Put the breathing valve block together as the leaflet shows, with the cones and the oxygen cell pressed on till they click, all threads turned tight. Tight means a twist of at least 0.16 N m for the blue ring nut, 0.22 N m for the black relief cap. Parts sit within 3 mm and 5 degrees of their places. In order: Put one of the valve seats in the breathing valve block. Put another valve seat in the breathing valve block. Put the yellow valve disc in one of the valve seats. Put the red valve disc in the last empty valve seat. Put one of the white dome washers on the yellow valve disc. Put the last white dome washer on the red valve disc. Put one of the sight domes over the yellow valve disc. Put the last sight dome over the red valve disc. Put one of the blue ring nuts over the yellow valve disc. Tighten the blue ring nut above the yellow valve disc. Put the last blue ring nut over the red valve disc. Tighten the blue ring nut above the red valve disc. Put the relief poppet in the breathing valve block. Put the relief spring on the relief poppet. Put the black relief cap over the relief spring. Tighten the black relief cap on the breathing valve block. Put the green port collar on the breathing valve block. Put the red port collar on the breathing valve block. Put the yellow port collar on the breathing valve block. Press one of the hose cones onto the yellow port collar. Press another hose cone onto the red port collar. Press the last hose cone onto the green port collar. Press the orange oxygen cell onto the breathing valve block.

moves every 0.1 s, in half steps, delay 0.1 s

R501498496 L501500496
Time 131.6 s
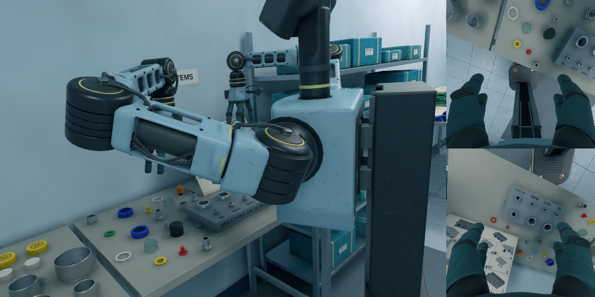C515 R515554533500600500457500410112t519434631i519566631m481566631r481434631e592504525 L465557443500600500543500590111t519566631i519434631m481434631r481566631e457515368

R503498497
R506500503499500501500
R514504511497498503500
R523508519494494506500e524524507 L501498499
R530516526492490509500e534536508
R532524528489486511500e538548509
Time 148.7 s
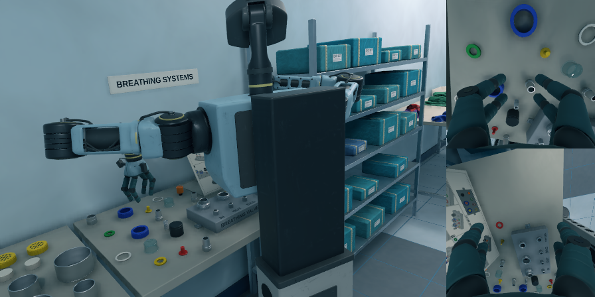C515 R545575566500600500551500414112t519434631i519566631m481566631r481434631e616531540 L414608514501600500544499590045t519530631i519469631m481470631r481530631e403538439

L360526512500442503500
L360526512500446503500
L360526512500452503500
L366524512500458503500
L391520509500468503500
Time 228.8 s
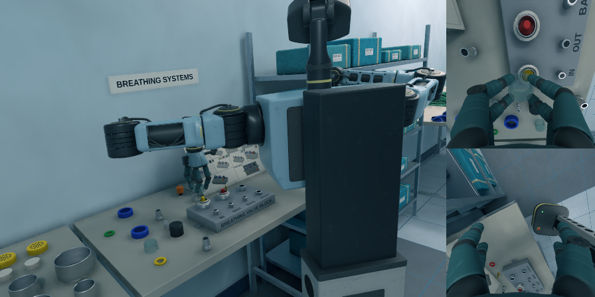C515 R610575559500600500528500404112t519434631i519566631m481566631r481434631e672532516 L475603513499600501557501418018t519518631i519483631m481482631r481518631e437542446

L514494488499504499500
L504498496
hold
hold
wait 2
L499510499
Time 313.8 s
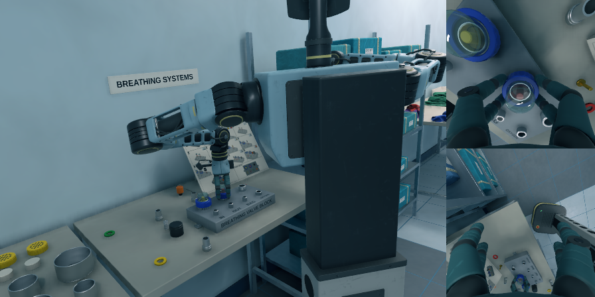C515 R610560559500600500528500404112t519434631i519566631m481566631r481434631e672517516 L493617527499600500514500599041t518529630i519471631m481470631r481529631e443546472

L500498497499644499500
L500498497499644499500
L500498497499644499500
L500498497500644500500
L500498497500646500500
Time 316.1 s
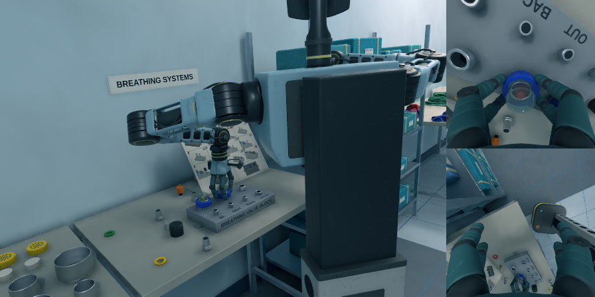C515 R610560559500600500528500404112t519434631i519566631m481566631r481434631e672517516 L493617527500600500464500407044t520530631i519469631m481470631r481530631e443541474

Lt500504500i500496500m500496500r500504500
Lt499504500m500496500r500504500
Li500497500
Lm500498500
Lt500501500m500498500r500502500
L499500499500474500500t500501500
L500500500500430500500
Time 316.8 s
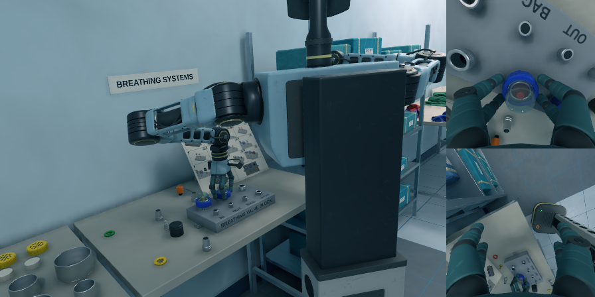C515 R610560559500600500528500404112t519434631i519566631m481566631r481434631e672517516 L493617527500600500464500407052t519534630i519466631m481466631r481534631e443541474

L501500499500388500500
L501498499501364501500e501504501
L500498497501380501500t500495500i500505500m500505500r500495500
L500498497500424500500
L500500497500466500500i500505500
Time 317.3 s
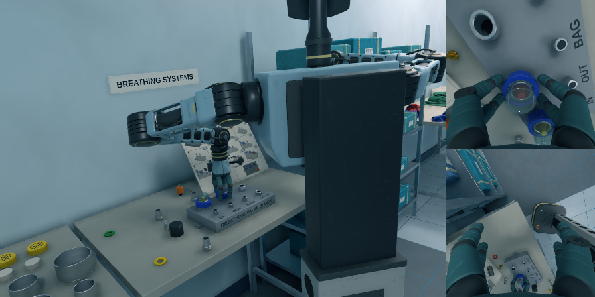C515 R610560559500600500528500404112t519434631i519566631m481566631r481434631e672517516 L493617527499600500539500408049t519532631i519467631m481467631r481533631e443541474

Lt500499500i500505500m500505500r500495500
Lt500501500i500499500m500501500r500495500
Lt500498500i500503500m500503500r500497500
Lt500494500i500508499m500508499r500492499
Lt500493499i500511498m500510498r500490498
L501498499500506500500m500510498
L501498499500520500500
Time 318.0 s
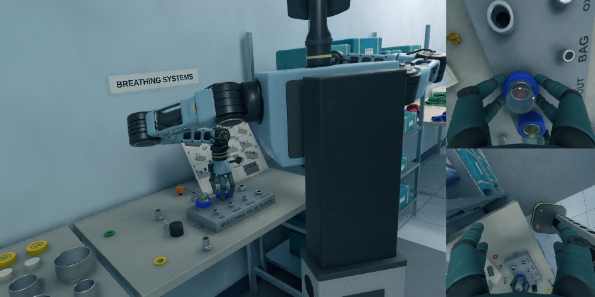C515 R610560559500600500528500404112t519434631i519566631m481566631r481434631e672517516 L493618527499600499546500411043t519529631i519470631m481471631r481529631e443542474

L501498499500532500500
L500498497500540500500
L500498497500542500500
L500498497500542500500
L501500499500544500500
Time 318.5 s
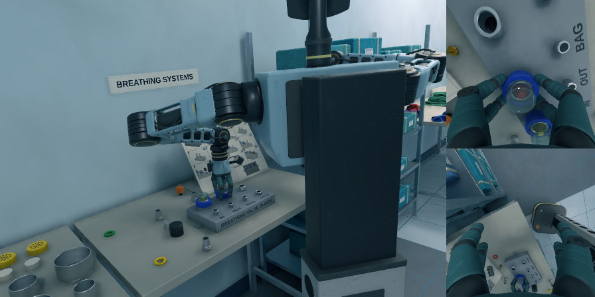C515 R610560559500600500528500404112t519434631i519566631m481566631r481434631e672517516 L493617527499600499525500403041t520528630i519471631m481472631r481529631e443541474

L501500499500544500500
L501500499500544500500
L503500497500544500500
L503498497500538500500
hold
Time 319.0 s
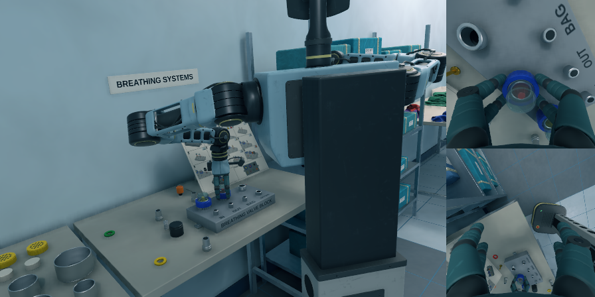C515 R610560559500600500528500404112t519434631i519566631m481566631r481434631e672517516 L493618527499600500495500400041t520528630i519471631m481472631r481529631e443541475

L500498497
hold
hold
L500498497500510500500t499494499i500512498m500510498r500489498
L500498497500518500500t499491498i501516496m501514496r501485496
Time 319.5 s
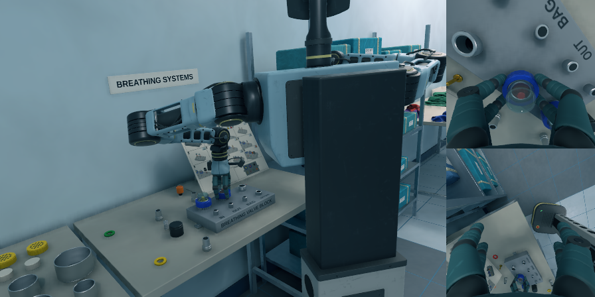C515 R610560559500600500528500404112t519434631i519566631m481566631r481434631e672517516 L493618527499600500488500401041t520528630i519471631m481472631r481529631e443541474

L500498497500524500500r501484496
L501498499500526500500i501517496m501514496
L501498499500528500500i501517496m501514497
L501498499500528500500i501517496m501514497r501484496
L501498499500522500500i501517496m501514497r501484496
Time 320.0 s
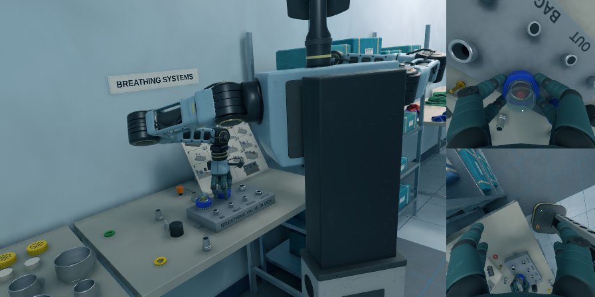C515 R610560559500600500528500404112t519434631i519566631m481566631r481434631e672517516 L493618528499600500473499404041t521528630i519470631m481473630r481528631e443541475

hold
Lt498490498i501517496m501512497r501486497
Li501517496m501511497r501487497
L504500496
hold
Lt499495499i501509498m501506498r501493498
Lt501500500i500501500m500501500r500501500
Lt500502500i500498500m500498500r500502500
Lt500504500i500496500m500496500r500504500
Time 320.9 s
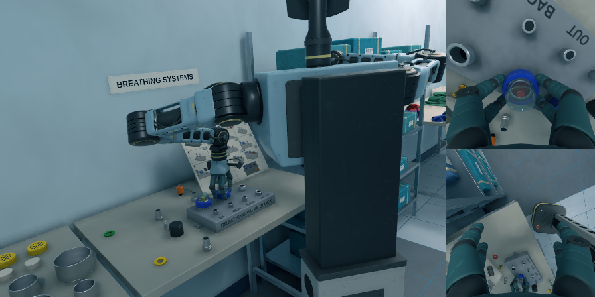C515 R609560559500600500528500404112t519434631i519566631m481566631r481434631e672517516 L493618528499600500468499405045t520530631i519468631m481473630r481528631e443541474

Lt499507500i500494500m500491500r500509500
L503498497t499507500i500494500m500491500r500510500
Lt499504500i500497500m500492500
Lt499501500m500497500r500503500
L499490499i500501500
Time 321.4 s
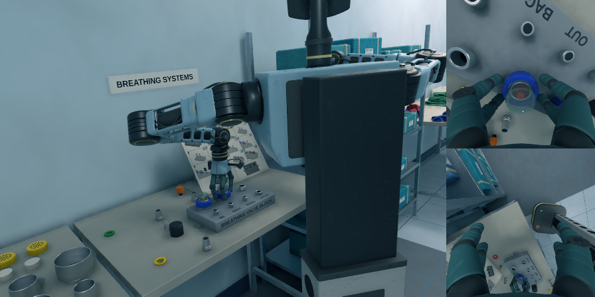C515 R610560559500600500528500404112t519434631i519566631m481566631r481434631e672517516 L493617527499600500467499406058t519537631i519463631m481463631r481537631e443541475

L500476497r500499500
L500450500500498500500
L501420501500492500500
L500412520500474500500t500488500i500512500m500512500r500488500
L499426552500444500500e509480534
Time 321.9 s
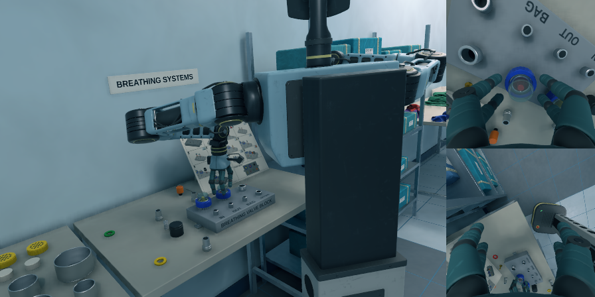C515 R610560559500600500528500404112t519434631i519566631m481566631r481434631e672517516 L493608528499600500469500405057t519537631i519463631m481463631r481537631e442537474

L498456579500418500500t500488500i500512500m500512500r500488500e522490558
L499488596500402500500t500489500i500511500m500512500r500488500
L500510598500396500500t500498500i500505499m500504500r500496500
L499526593501392501500t500497500i500504500m500503500r500497500
L499540588501394501500t500499499i500503499m500502499r500497499
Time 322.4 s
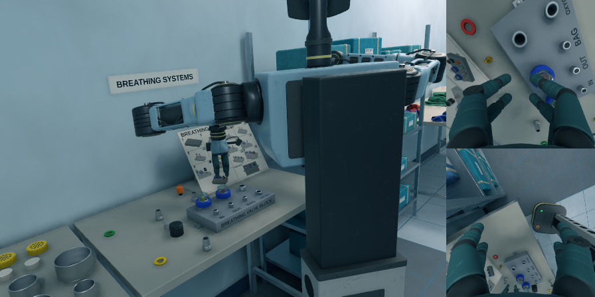C515 R610560559500600500528500404112t519434631i519566631m481566631r481434631e672518516 L493603545500600499529499404027t519522631i519479631m481478631r481522631e448538486

L497556583503396503500t500493499i500509498m500509498r500491498
L498564571504412501500t500499500i500502500m500502500r500498500
L498558545504436501500t500496499i500507498m500507498r500493498
L499544521503462500500t500500501i500501500m500500501r500499500
Lt500496499i500507498m500506498r500493498
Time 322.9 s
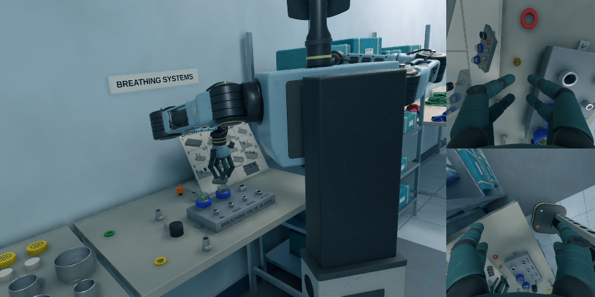C515 R610560559500600500528500404112t519434631i519566631m481566631r481434631e672517516 L493613560500600499581499441016t519518630i519485630m481484630r481516630e456544495

Lt500500501i500500501m500500501r500500501
Lt500502501i500496502m500497502r500504502
Li500494502m500496502
hold
L501502499
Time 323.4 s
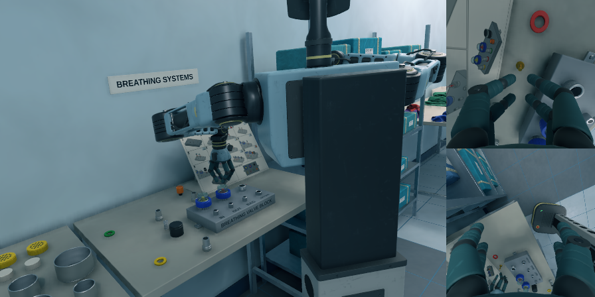C515 R610560559500600500528500404112t519434631i519566631m481566631r481434631e672518516 L493616560500600499583500445019t519518631i519483631m481483631r481517631e456544495

L500510500m500499500
L500520503
L500534503
L500544500
L499544499
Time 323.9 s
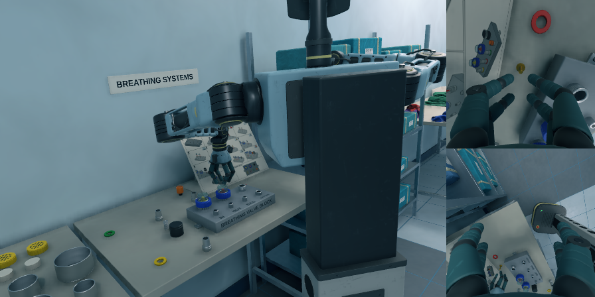C515 R610560559500600500528500404112t519434631i519566631m481566631r481434631e672518516 L493619561500600499583500445020t519519631i519482631m481482631r481518631e458546496

L500536497
L500522497
hold
hold
Lt500495500i500505500m500505500r500495500
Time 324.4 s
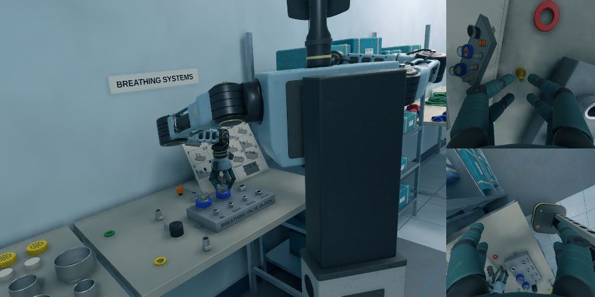C515 R610560559500600500528500404112t519434631i519566631m481566631r481434631e672518516 L493626561500600499583500445020t519519631i519482631m481482631r481518631e459548496

hold
L499500499t500495500i500505500m500505500r500494500
Lt500495500i500505500m500505500r500494500
Lt500495500i500505500m500505500r500495500
Lt500495500i500505500m500505500r500494500
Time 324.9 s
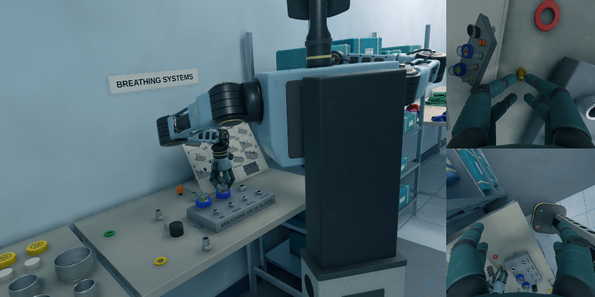C515 R610560559500600500528500404112t519434631i519566631m481566631r481434631e672518516 L493626561500600499583500445008t519512631i519488631m481488631r481512631e459548496

Li500505500m500505500r500494500
Lt500500499i500500499m500505500r500494500
Lt500497499i500503499m500501499r500498499
Lt500494498i500508497m500505497r500495497
Li500509497m500506497r500494497
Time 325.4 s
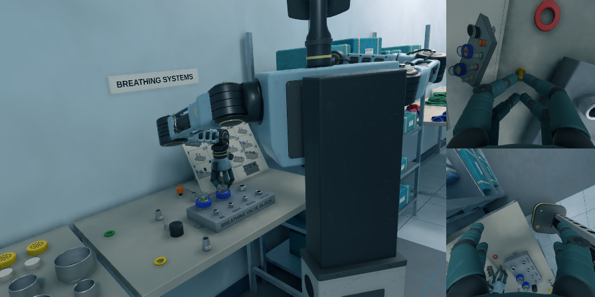C515 R610560559500600500528500404112t519434631i519566631m481566631r481434631e672518516 L493626561500600499583500445005t519511631i519489631m481492632r481506632e459548496

hold
Lt500495498
hold
hold
L501482496500498500500
L506464494500492500500
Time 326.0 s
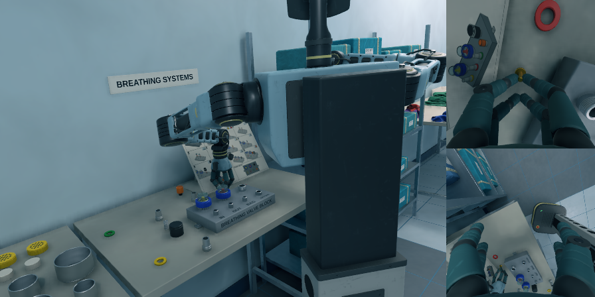C515 R610560559500600500528500404112t519434631i519566631m481566631r481434631e672518516 L493625561500600499583500445003t519509631i519490632m481493631r481505631e459548496

L522440477501470501500
L540428456500444500500
L560428435500418500500
L571436424500402500500
L578448417500398500500
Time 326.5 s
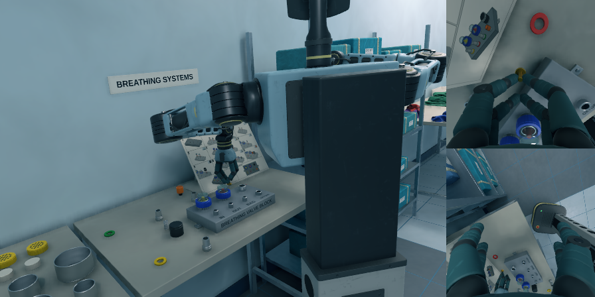C515 R610560559500600500528500404112t519434631i519566631m481566631r481434631e672518516 L501612553500600500598500482003t519509631i519490632m481493631r481505631e454545493

L578458417500404500500
L565468430499426499500
L549478447497452500500
L526488470497476500500
hold
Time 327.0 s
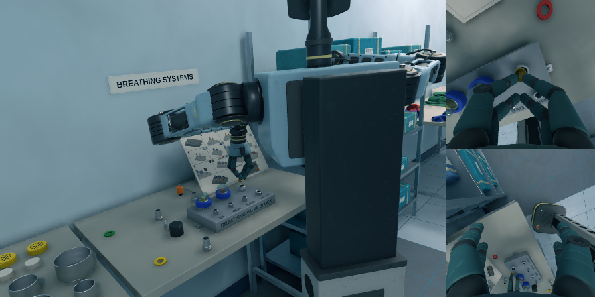C515 R610560559500600500528500404112t519434631i519566631m481566631r481434631e672518516 L514606539499600500595501531003t519509631i519490632m481493631r481505631e454545492

L503498494
hold
hold
L500510500
L499522501
L499530501
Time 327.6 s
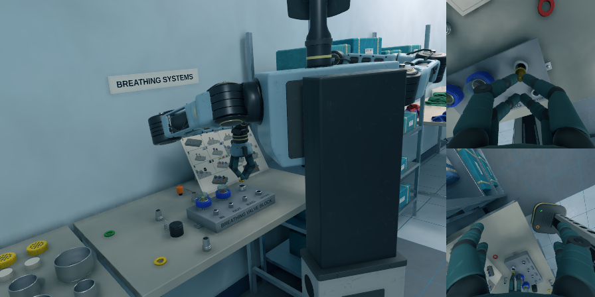C515 R610560559500600500528500404112t519434631i519566631m481566631r481434631e672518516 L514607539499600499595501532003t519509631i519490632m481493631r481505631e454546492

L499532501
L500532500
L500532497
L500528497
L500520497
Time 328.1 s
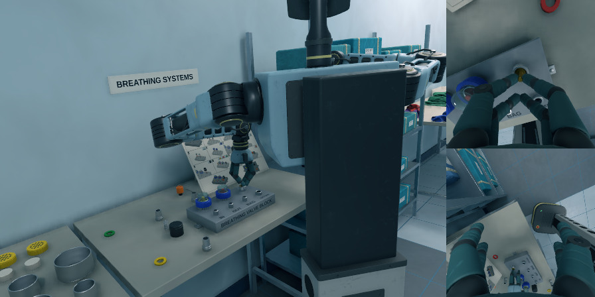C515 R610560559500600500528500404112t519434631i519566631m481566631r481434631e672518516 L514614540499600499595501532003t519509631i519490632m481493631r481505631e455549492

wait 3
Lt500496498i500506497m500504498r500496498
Lt500499499i500502499m500501499r500499499
Lt500501500i500499500m500499500r500501500
L499500499t500503500i500497500m500497500r500503500
Lt500505500i500494500m500495500r500505500
Lt500506500i500494500m500494500r500508500
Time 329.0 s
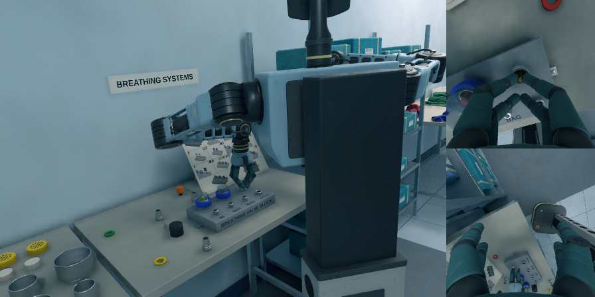C515 R610560559500600500528500404112t519434631i519566631m481566631r481434631e672518516 L514615540499600499595501532007t519511631i519488631m481491631r481507631e455549492

Lt500506500i500494500
Lt500505500i500498500
L500496497t500501500i500501500
L500480497500498500500t500498500
L499458496500494500500t500505500i500494500m500492500r500508500
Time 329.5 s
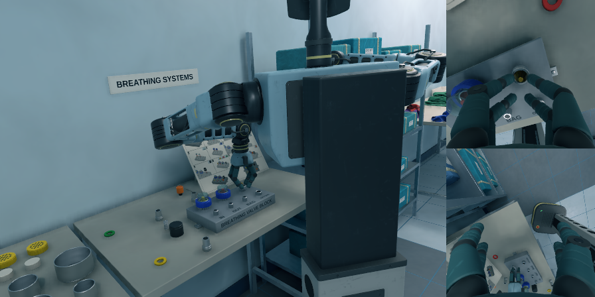C515 R610560559500600500528500404112t519434631i519566631m481566631r481434631e672518516 L514615540499600499595501532017t519517631i519483631m481486631r481515631e455549492

L489424492500474500500
L476396485501452499500
L450388471500428500500
L430396457500414500500e448450441
L407418443499400501500e442450419
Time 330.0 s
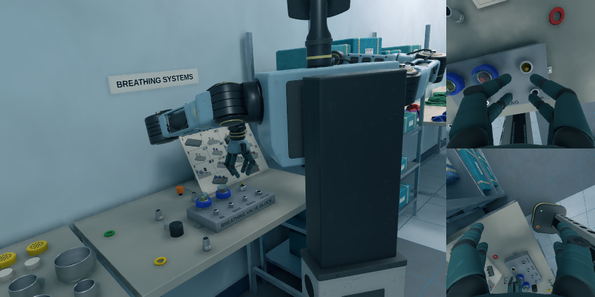C515 R610560559500600500528500404112t519434631i519566631m481566631r481434631e672518516 L509598537500600500582500558028t519522631i519477631m481478631r481522631e449542486

L394438437499392501500
L383458431499382501500
L379472430500376500500
L379486430500374500500
L380494428499372501500
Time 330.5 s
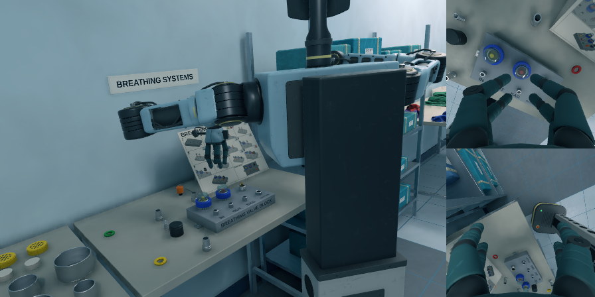C515 R610560559500600500528500404112t519434631i519566631m481566631r481434631e672518516 L486587524500600501515499599029t519522631i519477631m481478631r481522631e438532461

L380502428499372501500
L380512428499372501500
L382526430499374501500
L387540432499378501500
L396560438499386501500e517472433
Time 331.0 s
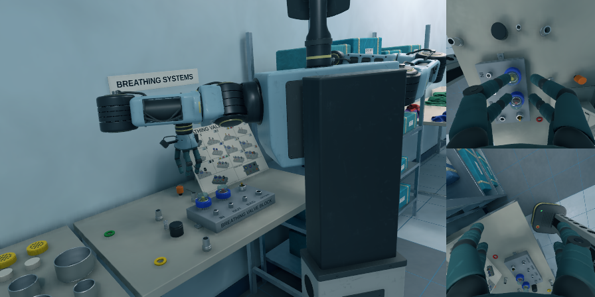C515 R610560559500600500528500404112t519434631i519566631m481566631r481434631e672518516 L461589510500600500430500571029t519522631i519477631m481478631r481522631e439521436

L407580443500394500500e513484455
L427602454501404501500
L446612467500416503500
L470600479500438503500
L486574489500460503500
